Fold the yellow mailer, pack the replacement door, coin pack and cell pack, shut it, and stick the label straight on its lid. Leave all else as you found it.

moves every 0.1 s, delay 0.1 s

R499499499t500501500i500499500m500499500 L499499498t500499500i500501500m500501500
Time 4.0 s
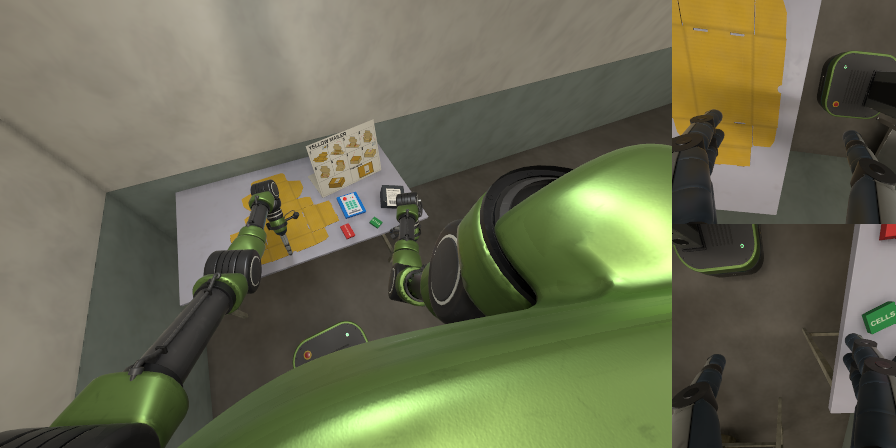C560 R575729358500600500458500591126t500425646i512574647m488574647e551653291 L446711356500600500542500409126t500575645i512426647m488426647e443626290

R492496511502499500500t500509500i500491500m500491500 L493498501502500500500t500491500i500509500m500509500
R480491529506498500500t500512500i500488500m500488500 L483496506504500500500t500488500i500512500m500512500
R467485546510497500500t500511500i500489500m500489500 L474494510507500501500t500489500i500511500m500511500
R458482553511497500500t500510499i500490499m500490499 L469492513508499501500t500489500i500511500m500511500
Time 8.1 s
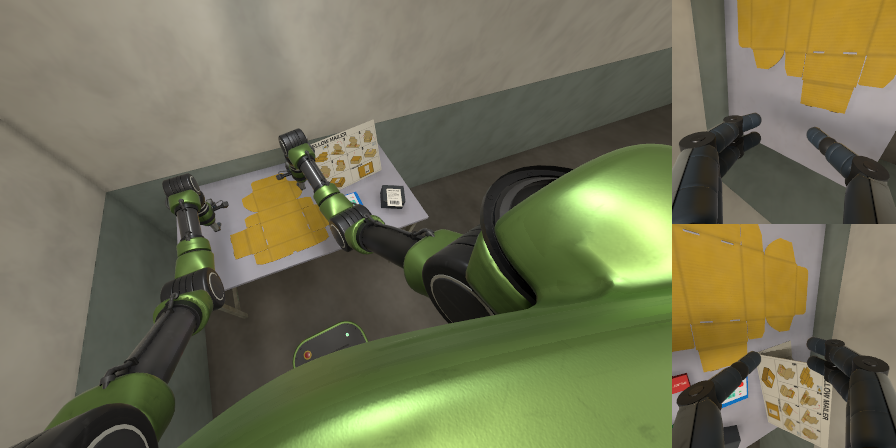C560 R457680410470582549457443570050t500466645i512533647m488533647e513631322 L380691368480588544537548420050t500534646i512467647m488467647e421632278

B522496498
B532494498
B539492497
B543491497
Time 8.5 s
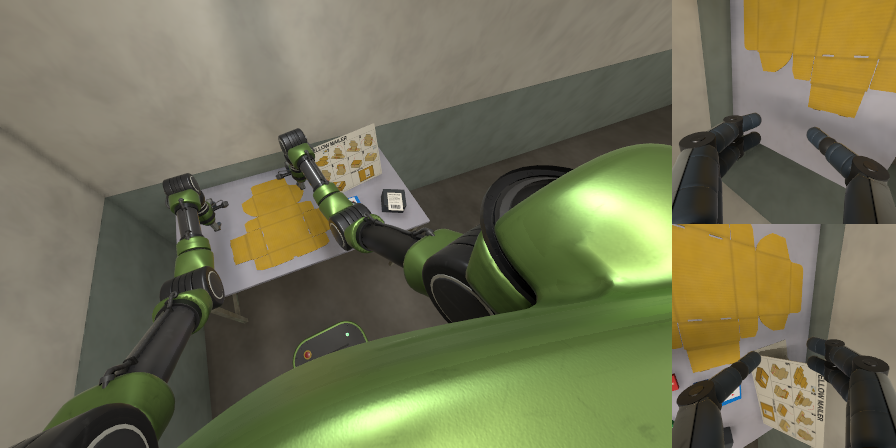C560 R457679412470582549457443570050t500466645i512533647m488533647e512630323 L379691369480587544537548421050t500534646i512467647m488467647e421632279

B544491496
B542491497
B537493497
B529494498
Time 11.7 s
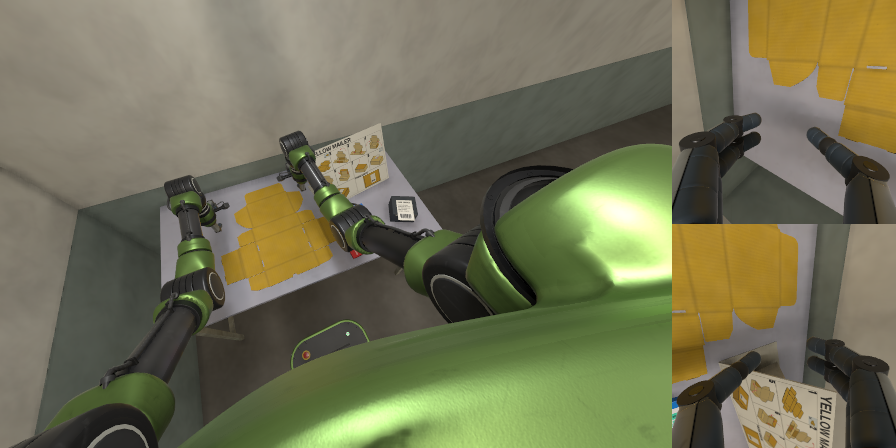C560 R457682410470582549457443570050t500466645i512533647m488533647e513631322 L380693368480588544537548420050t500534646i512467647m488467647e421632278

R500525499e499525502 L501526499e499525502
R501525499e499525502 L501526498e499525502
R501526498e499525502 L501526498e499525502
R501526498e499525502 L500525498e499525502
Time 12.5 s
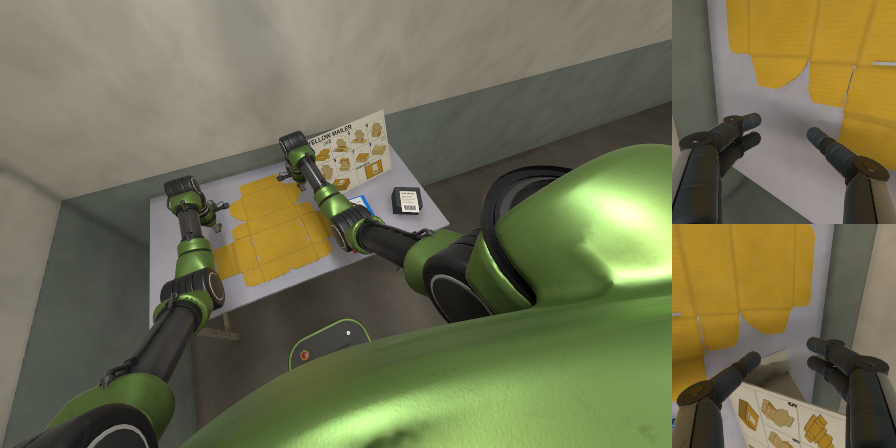C560 R457682410470582549457443570050t500466645i512533647m488533647e513631322 L380693368480588544537548420050t500534646i512467647m488467647e421632278

R500525499e499525502 L501525499e499525503
R500526499e499525502 L501526499e499525503
R500525499e499525502 L501526499e499525503
R501526499e499525502 L500526499e499525502
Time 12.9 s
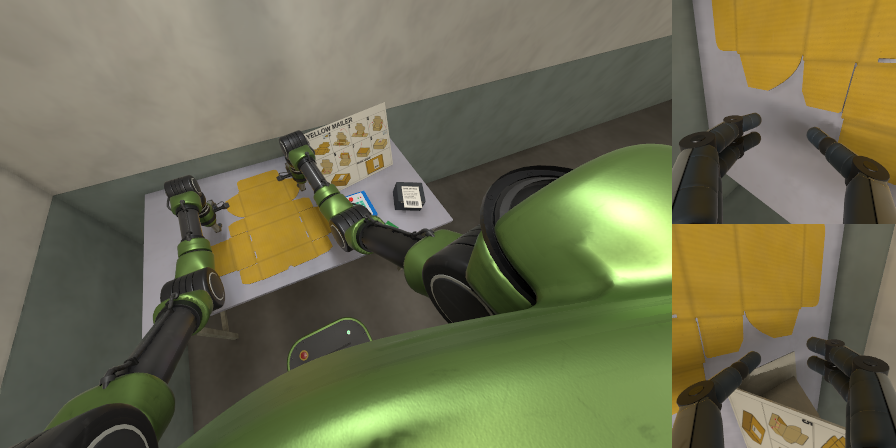C560 R457681410470582549457443570050t500466645i512533647m488533647e513631322 L380693368480588544537548420050t500534646i512467647m488467647e421632278

R501525499e499525502 L500525499e499525502
R501523499e499525502 L500522499e499525502
R501518499e499523502 L501518499e499523502
R501512499e499515502 L501512499e499516502
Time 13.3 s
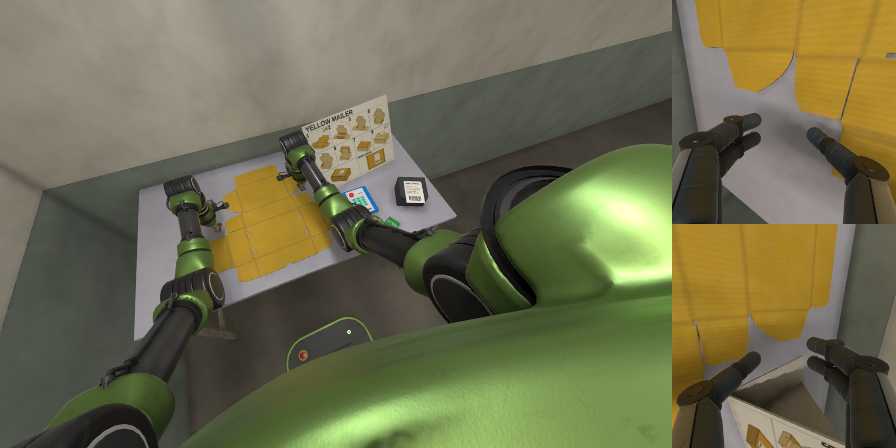C560 R457680410470582549457443570050t500466645i512533647m488533647e513631322 L380692368480588544537548420050t500534646i512467647m488467647e421632278

hold
hold
hold
R515511502498503499500 L497499499
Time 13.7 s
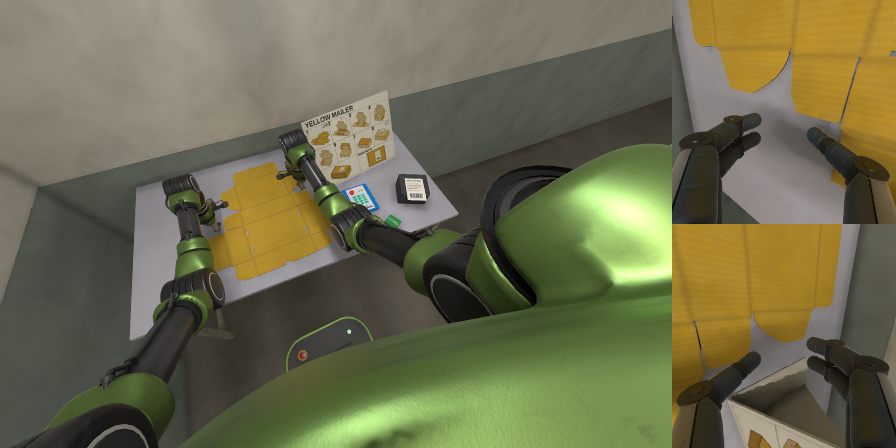C560 R457679410470582549457443570050t500466645i512533647m488533647e513631322 L380691368480588544537548421050t500534646i512467647m488467647e421632278

R531522506495506497500 L493499499
R544531508493509496500 L489499499
R546531507493510496500 L489499499
R535522504495508497500
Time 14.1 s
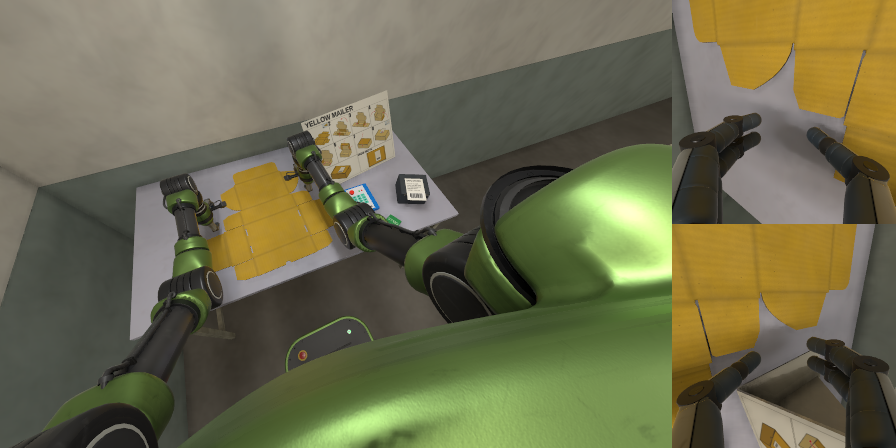C560 R467686413476585546460448575050t500466645i512533647m488533647e515631324 L378691368480588544537548420050t500534646i512467647m488467647e420631279

R520512501 L496498500
hold
R502500499499500500500
hold
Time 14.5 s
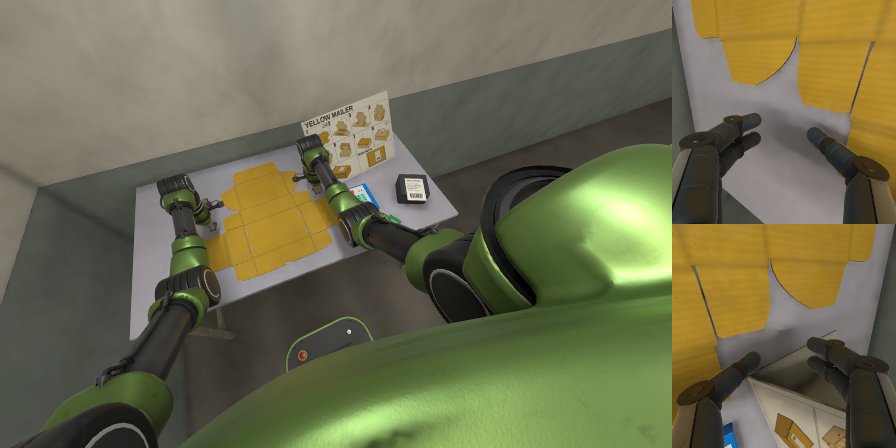C560 R473691413480587544463451579050t500466645i512533647m488533647e517631325 L376691368480588544537548421050t500534646i512467647m488467647e419630279

hold
hold
R501507499 L502507499
R502515499 L503515499
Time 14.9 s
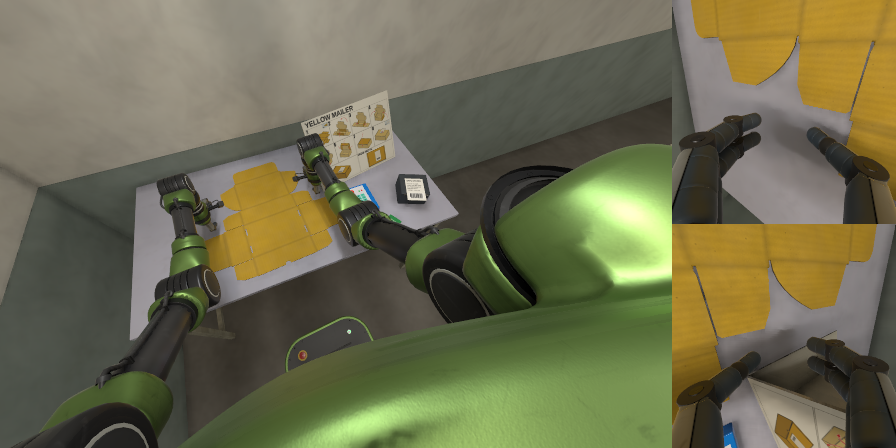C560 R473691413480588544463452579050t500466645i512533647m488533647e517630325 L376691368480588544537548421050t500534646i512467647m488467647e419630279

R502522499 L503521498
R501522498499500499500 L504522498498500500500
R498517493496500498500 L508516497496500498500
R496509488493500497500 L512510496493500497500
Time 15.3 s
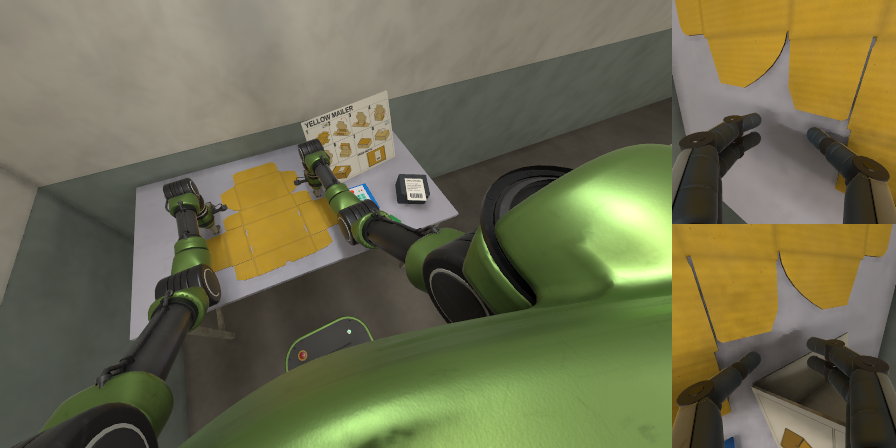C560 R474698413480588543463453580048t500467645i512533647m488533647e517629327 L377698368480588542537547420048t500532645i512467647m488467647e419629281

R495506484492500497500t500498501 L515506493492500496500
R496505483492500496500 L515505492492500496500t500505501
R499504486494500497500t500494502 L511504492t500507501
Rt500492502 L507503494t500508501
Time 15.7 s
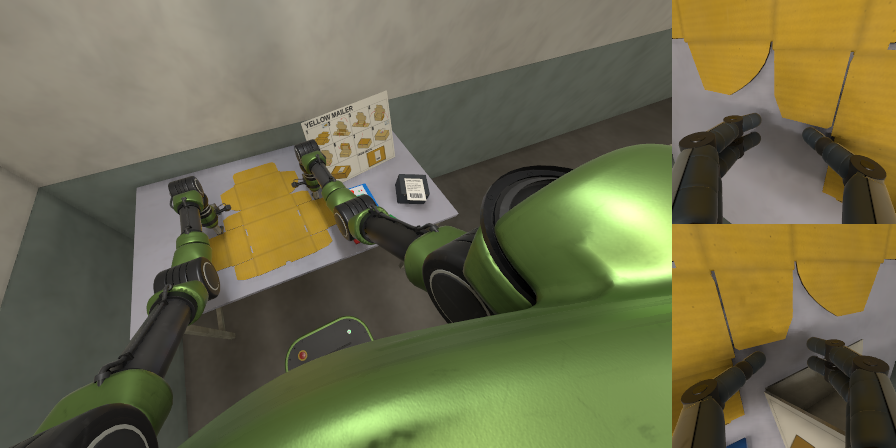C560 R472699410483592536461460583044t500472644i512533647m488533647e515627328 L381699367483592536538539417044t500529645i512467647m488467647e419627283

Rt500490502 Lt500510501
Rt500488502
Rt500487502 Lt500511502
Rt500487502 Lt500511502
Rt500486502 Lt500512502 B497501499
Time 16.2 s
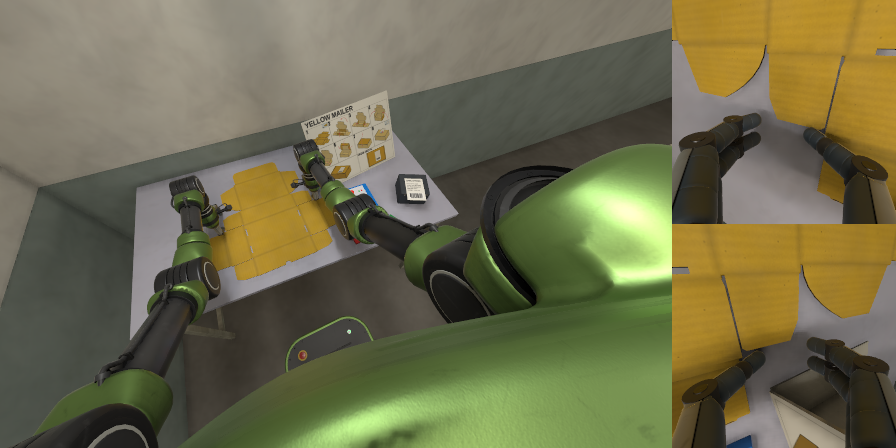C560 R472699408484593534461462584045t500471645i512533647m488533647e514627329 L381699366484592535539538416046t500530645i512467647m488467647e419627283

Rt500486502 Lt500512502 B488505498
Rt500485501 Lt500513502 B475511495
Rt500483501 Lt500514502 B461517493
Rt500482501 Lt500516502 B451522491
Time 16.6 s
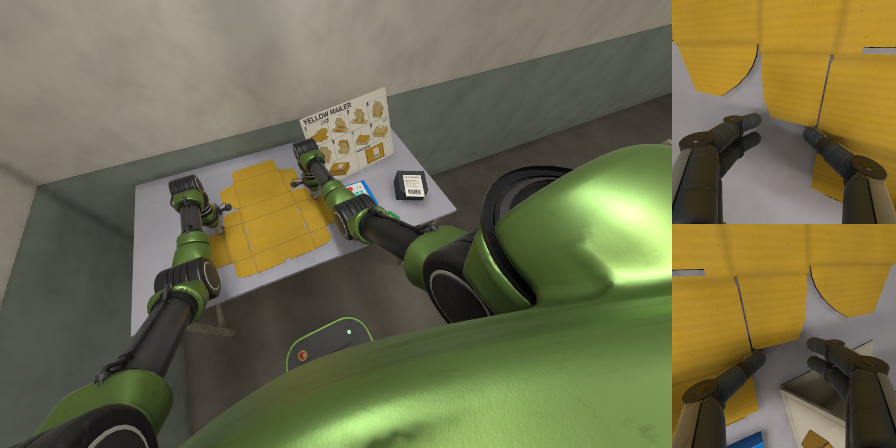C561 R472699407484593534461463584045t500470645i512533647m488533647e514627326 L382698365484593534539538416046t500530645i512467647m488467647e419627281

Rt500482502 Lt500516501 B445525491
R500504495t500483501 Lt500515501 B443526490
Rt500486501 B444525490
B449523490
